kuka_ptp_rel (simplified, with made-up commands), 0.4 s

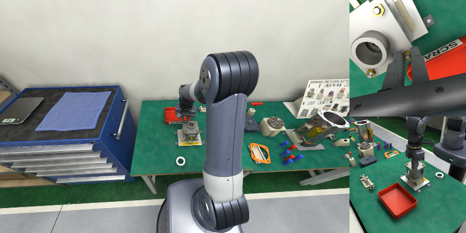R joints -8 36 92 0 51 -158, 492 64 141, 0 0 -100, 23 97 0, 13. Torso joints 532. Base. Head -3 50. Camera 18 150 753, 64 -3 -77, -5 -100 0

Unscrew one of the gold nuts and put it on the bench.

PTP_REL {A1 -0.11, A2 0.14, A3 0.30, A4 -0.21, A5 -0.45, A6 -4.34}
GRIP(27.5)
